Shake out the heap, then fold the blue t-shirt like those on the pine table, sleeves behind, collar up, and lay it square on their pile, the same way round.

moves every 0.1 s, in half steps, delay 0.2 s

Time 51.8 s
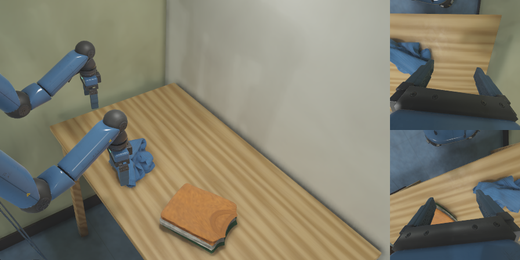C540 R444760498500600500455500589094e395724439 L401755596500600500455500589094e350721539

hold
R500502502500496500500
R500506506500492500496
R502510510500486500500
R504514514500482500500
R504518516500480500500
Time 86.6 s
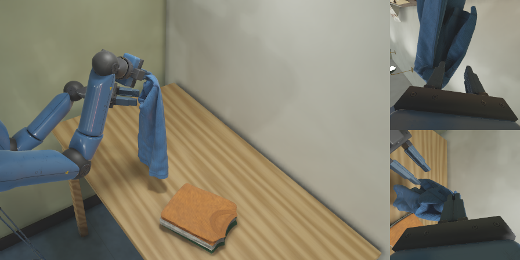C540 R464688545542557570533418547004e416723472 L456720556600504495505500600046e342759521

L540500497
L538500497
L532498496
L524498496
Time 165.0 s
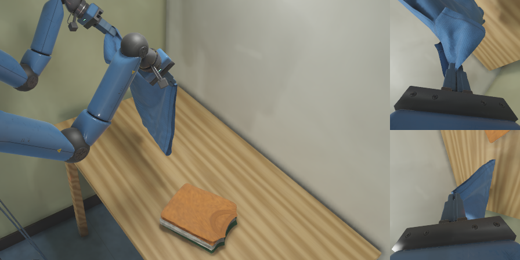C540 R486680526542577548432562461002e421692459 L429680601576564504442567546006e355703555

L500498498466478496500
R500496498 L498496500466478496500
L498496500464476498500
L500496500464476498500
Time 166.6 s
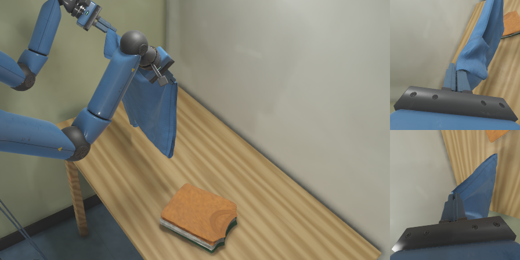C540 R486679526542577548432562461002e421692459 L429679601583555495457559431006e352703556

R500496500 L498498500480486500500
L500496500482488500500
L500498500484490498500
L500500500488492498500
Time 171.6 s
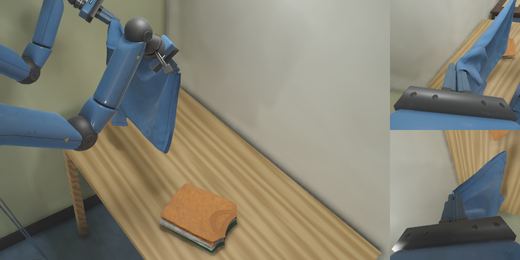C540 R487676527542577548432562461002e422691460 L431676602585553495469542415006e352704556

R502504502 L502504502
hold
hold
hold
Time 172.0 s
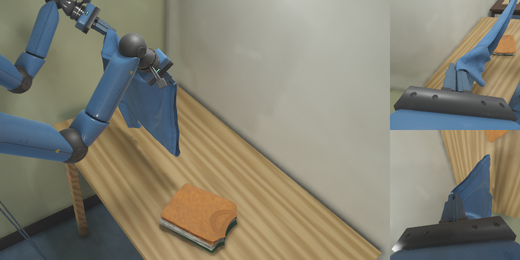C540 R485681526542576549432562461002e420693458 L429680601585553496469542415006e350705554

hold
hold
hold
hold
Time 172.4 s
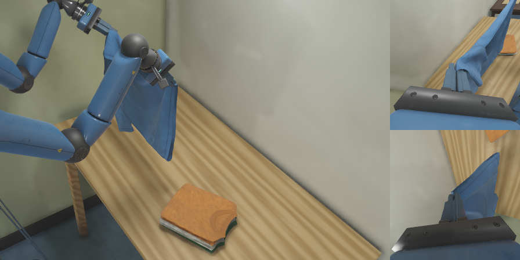C540 R486681526542577548432562461002e420693459 L429681601585553495469542415006e350705554

hold
hold
hold
hold
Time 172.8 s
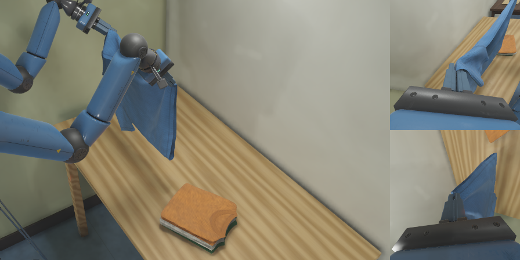C540 R486681526542577548432562461002e420693459 L429681601585553496469542415006e350705554

hold
hold
hold
hold
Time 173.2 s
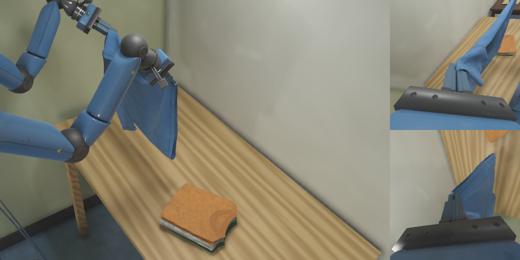C540 R486681526542577548432562461002e420693459 L429680601585553496469542415006e350705554

hold
hold
hold
hold
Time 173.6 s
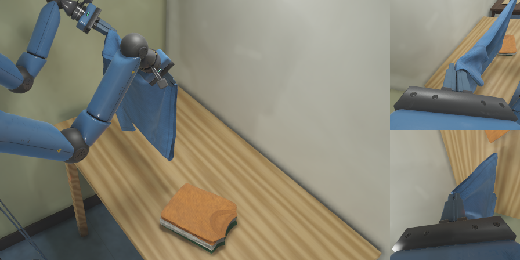C540 R486681526542577548432562461002e420693459 L429681601585553496469542415006e350705554

hold
hold
hold
hold
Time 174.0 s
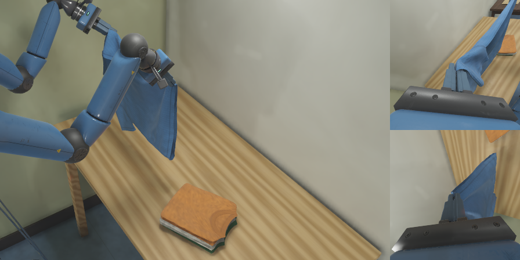C540 R486681526542577548432562461002e420693459 L429681601585553496469542415006e350705554

hold
hold
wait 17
R492498496502500498500 L492500496502500498500
R484498492504500496500 L482500492502498496500
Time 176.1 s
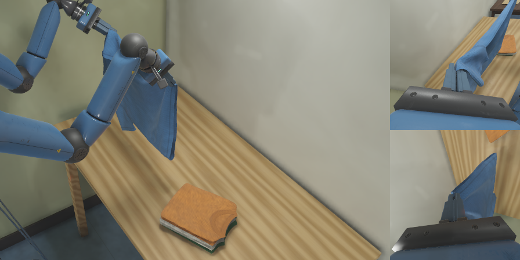C540 R486681526542577548432562461002e420693459 L429681601585553496469542415006e350705554

R476498488506498496500 L474498488502498496500
R470496486508498494500 L470496486504498496500
R466498484510500492500 L466498484506498496500
R462498481512500492500 L464498482504496494500
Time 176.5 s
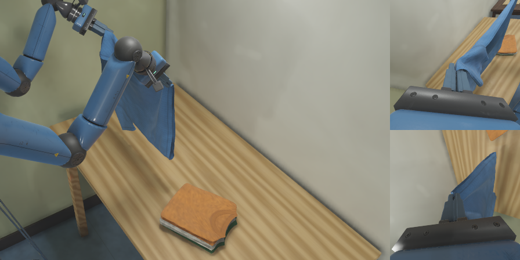C540 R481681524544573552435566463002e417697456 L425681599586551498471545416006e347708551

R460498481512498490500 L462498481504496494500
R460500481512498490500 L460500481506498494500
R460500479512498490500 L458500479506498494500
R458500479512498490500 L458500479506496494500
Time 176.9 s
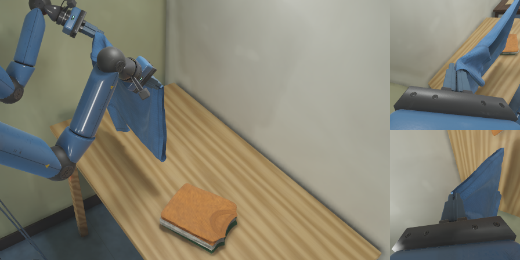C540 R473681520549564559440574469002e409705450 L416680595588547502476550417006e341712545

R458500479512500490500 L458500479506496494500
R462500479510500492500 L460500481504498494500
R464500482510498492500 L464500484504498494500
R466500484510498492500 L468500486504498496500
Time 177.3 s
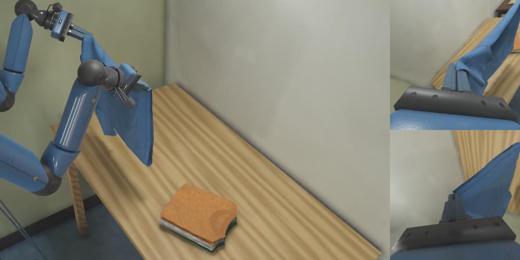C540 R464681515553555564445580476002e400712442 L407681590590542506480554418006e335716538

R470502486510500492500 L470500484504498496500
R472504486510500492500 L470502484502498494500
R470504484510500492500 L468504484502500494500
R468504484510500494500 L468504484502500494500
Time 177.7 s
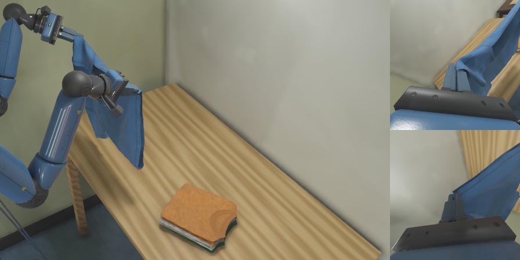C540 R457681511555547569450585482002e392717435 L400681587592539509484557420006e331719532

R466506484510498494500 L468504484502498494500
R468506484510498492500 L468506484504498494500
R468506484510500492500 L470508484504498494500
R470508484510500494500 L470508484502498494500
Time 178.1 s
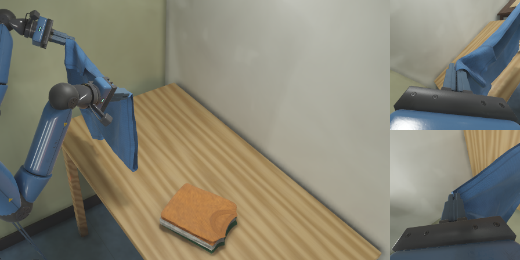C540 R450682508557539572455589488002e383721426 L393682583593534511487560421006e327721524

R472510484508500494500 L470510486502500496500
R474510486508500494500 L474510486502500496500
R474510490508500494500 L476510488502498496500
R478508490506500494500 L478510488502498496500
